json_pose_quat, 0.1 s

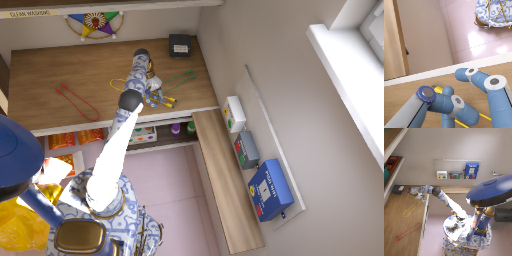R 548 -191 939, -40 -37 -84, 44 72 -53, 29, tips 0 29 102, 17 10 147, -16 10 146. Base. Camera -361 -219 2236, 51 -9 -85, 2 -99 11
{"arm": {"position": [0.548, -0.191, 0.939], "rotation": [0.145, -0.281, -0.916, 0.245], "gripper": 0.029, "thumb": [0.000, 0.029, 0.102], "index": [0.017, 0.010, 0.147], "middle": [-0.016, 0.010, 0.146]}, "base": [0.000, 0.000, 0.000]}

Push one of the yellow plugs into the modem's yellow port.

{"arm": {"position": [0.592, -0.176, 0.935], "rotation": [0.092, -0.207, -0.917, 0.329], "middle": [-0.017, 0.010, 0.147]}}
